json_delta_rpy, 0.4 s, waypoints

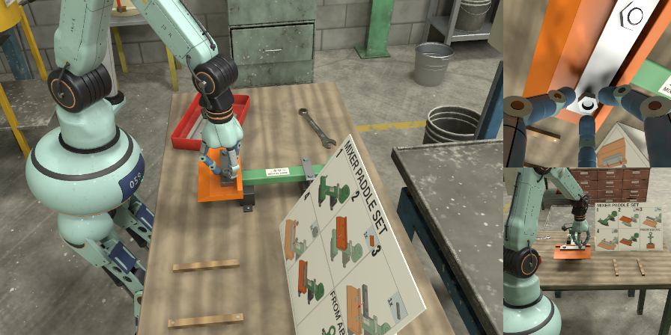R 392 -100 126, 1 1 -100, 97 23 1, 28, tips 0 -22 147, 19 11 146, -19 11 146. Base. Camera 683 -879 783, -22 75 -62, 97 24 -4

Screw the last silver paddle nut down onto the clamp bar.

{"arm": {"position": {"x": 0.1, "y": -0.2, "z": -0.2}, "rotation": {"roll": -0.7, "pitch": 0.1, "yaw": 48.3}, "index": {"index_x": -0.4, "index_y": 0.7, "index_z": -0.6}, "middle": {"middle_x": 0.1, "middle_y": -0.1, "middle_z": 0.0}}}
